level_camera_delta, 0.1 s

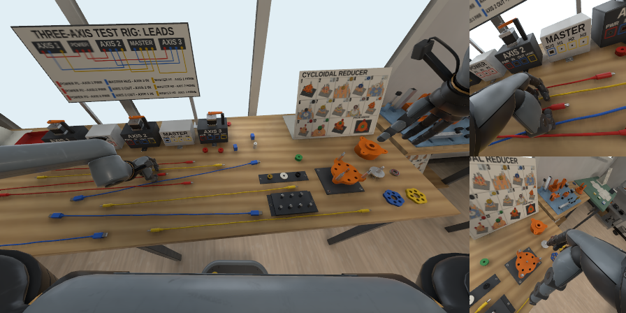R 404 274 290, -25 97 -1, 89 23 40, 96, tips 17 -13 122, 29 106 123, 6 107 125, -18 107 121. L -322 550 345, 24 97 5, 41 -6 -91, 7, tips 17 -30 107, 25 -63 109, 6 -44 74, -13 -40 67. Base. Camera 559, 0 78 62, 100 0 0

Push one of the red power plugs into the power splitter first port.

R500500500 L500505500500500500499t500500500i500500500m500500500r500500500 B500500500
